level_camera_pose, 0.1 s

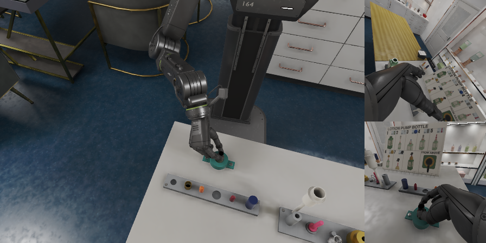R 100 599 317, 59 77 -25, -38 -1 -92, 2, tips 15 29 104, 22 49 105, 5 38 53, -8 36 47, -18 35 43. L 394 233 277, -67 32 -67, -74 -35 57, 81, tips 13 10 103, 18 -89 104, 3 -89 105, -11 -90 102, -24 -88 86. Base. Camera 640, 0 81 58, 100 0 0
R525650329559577475462499408002t500500500i500500500m500500500r500500500l500500500 L599558319433532433426465557081t500500500i500500500m500500500r500500500l500500500 B500500500

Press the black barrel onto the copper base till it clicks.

R525653329559577475462500408000t500521491i496478490
